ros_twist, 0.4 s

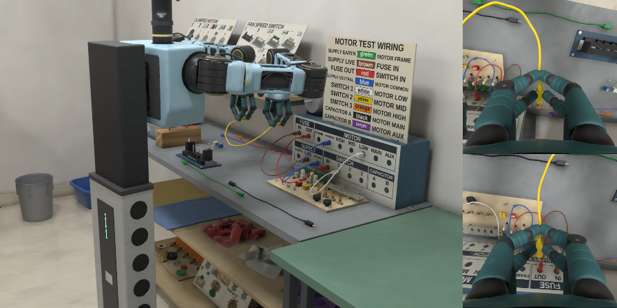R 457 -80 1019, 0 0 -100, 0 100 0, 0, tips 18 -4 130, 19 5 130, -19 10 131, -19 -12 131. L 428 72 1018, 0 1 -100, -1 100 1, 0, tips 18 4 131, 19 -6 132, -19 -10 130, -19 11 130. Base. Camera -843 -1441 1437, 60 75 -27, 78 -63 1

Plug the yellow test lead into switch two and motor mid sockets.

right_twist: {linear: {x: 0.000, y: 0.006, z: 0.000}, angular: {x: -0.01, y: 0.00, z: 0.00}}
right_gripper: {position: 0.000}
right_thumb: {thumb_x: 0.000, thumb_y: 0.000, thumb_z: 0.000}
right_index: {index_x: 0.000, index_y: 0.000, index_z: 0.000}
right_middle: {middle_x: 0.000, middle_y: 0.000, middle_z: 0.000}
right_ring: {ring_x: 0.000, ring_y: 0.000, ring_z: 0.000}
left_twist: {linear: {x: -0.001, y: 0.006, z: 0.000}, angular: {x: -0.02, y: 0.00, z: 0.00}}
left_gripper: {position: 0.000}
left_thumb: {thumb_x: 0.000, thumb_y: 0.000, thumb_z: 0.000}
left_index: {index_x: 0.000, index_y: 0.000, index_z: 0.000}
left_middle: {middle_x: 0.000, middle_y: 0.000, middle_z: 0.000}
left_ring: {ring_x: 0.000, ring_y: 0.000, ring_z: 0.000}
cmd_vel: {linear: {x: 0.003, y: -0.104}, angular: {z: -0.099}}
